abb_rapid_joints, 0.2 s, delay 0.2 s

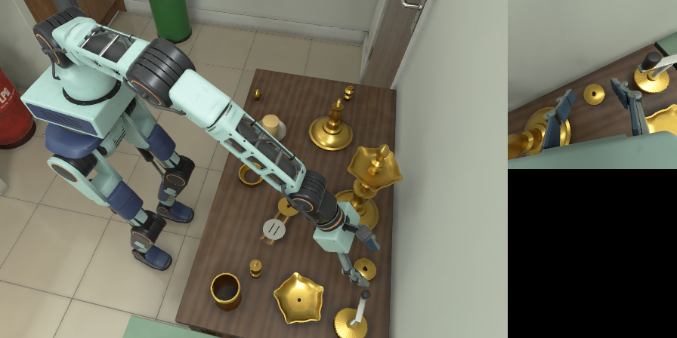R joints 22 69 17 63 -22 12 3, 822 -161 65, 62 -4 -78, -8 -100 -1, 84. Torso joints 406. Base. Camera 676 -526 932, -19 51 -84, 94 34 -1
MoveAbsJ [22.1,69.0,16.5,62.5,-21.9,12.3,3.2], vmax, fine, tool0;
g_MoveTo 83.8;
Set_torso [405.5];
Set_base [0.0,0.0,0.0];

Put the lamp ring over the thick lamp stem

MoveAbsJ [21.0,73.8,15.8,58.6,-21.9,11.1,3.1], vmax, fine, tool0;
Set_base [0.0,0.1,0.0];
